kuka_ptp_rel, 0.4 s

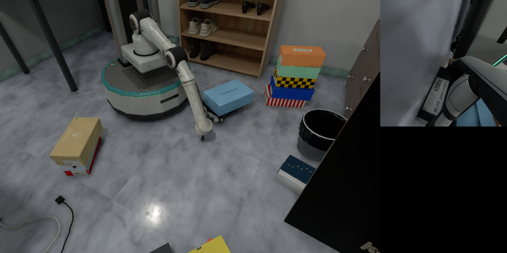R joints -3 99 52 -101 -114 -19, 465 233 38, -16 91 -39, -98 -18 -1, 136, tips 23 -28 168, 29 158 171, 5 161 170, -18 161 166, -40 152 143. Torso joints 6. Base. Camera 1366 -548 1060, -60 40 -70, 57 82 -2

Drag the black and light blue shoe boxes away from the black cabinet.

SET_base({forward -17.5, left 3.1, turn_left 1.58})
